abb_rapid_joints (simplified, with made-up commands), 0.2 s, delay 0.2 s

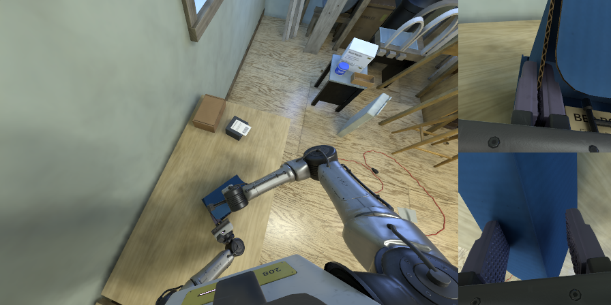R joints 46 25 -104 117 29 -81 -9, 280 -39 195, 16 7 -98, 92 34 18, 56. L joints -13 6 -63 71 -101 -91 121, 217 64 120, 93 37 1, 37 -93 1, 2. Torso joints 582. Base. Camera 214 -14 945, 35 -9 -93, -25 -97 0
T_ROB_R: MoveAbsJ [46.2,25.4,-103.9,116.8,29.3,-80.5,-8.6], v10, fine, tool0;
T_ROB_R: g_MoveTo 56.4;
T_ROB_L: MoveAbsJ [-13.5,6.4,-63.5,70.7,-100.7,-90.7,121.5], v10, fine, tool0;
T_ROB_L: g_MoveTo 2.0;
Set_torso [581.9];
Set_base [0.0,0.0,0.0];

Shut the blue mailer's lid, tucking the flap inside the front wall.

T_ROB_R: MoveAbsJ [45.7,25.3,-104.3,115.8,28.8,-80.0,-8.7], v20, fine, tool0;
T_ROB_R: g_MoveTo 41.2;
T_ROB_L: MoveAbsJ [-13.6,6.7,-63.5,71.2,-100.5,-90.4,121.7], v10, fine, tool0;
T_ROB_L: g_MoveTo 0.3;
